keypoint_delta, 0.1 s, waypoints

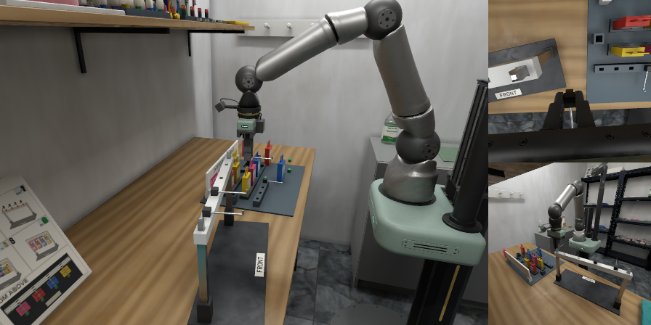R 17 345 893, 1 100 1, 21 -1 98, 15. Base. Camera 573, 0 38 92, 100 -1 0

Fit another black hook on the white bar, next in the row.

R461433401504500514495500485 B500500500
